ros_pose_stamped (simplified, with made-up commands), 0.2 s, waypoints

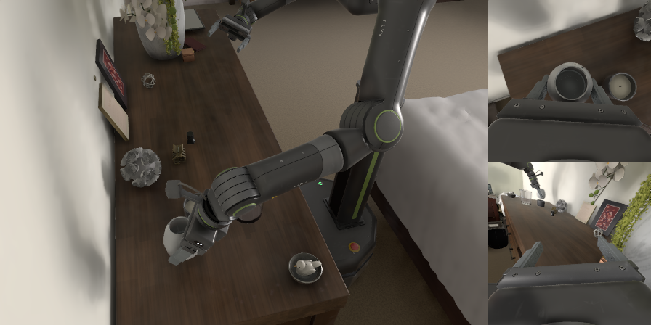R 351 -329 80, 62 78 -7, 76 -57 31, 110. L 612 473 71, 50 -21 -84, -42 -91 -2, 75. Camera 600 920 725, -18 -69 -70, -97 24 1
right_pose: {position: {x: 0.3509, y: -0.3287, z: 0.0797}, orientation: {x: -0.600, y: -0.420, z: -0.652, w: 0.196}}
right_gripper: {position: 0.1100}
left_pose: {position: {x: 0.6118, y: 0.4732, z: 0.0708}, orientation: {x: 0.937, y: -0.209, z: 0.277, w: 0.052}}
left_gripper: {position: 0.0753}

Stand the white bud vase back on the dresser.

right_pose: {position: {x: 0.3511, y: -0.3290, z: 0.0796}, orientation: {x: -0.599, y: -0.420, z: -0.653, w: 0.196}}
left_pose: {position: {x: 0.6475, y: 0.4422, z: 0.0640}, orientation: {x: 0.940, y: -0.169, z: 0.293, w: 0.051}}
left_gripper: {position: 0.0655}
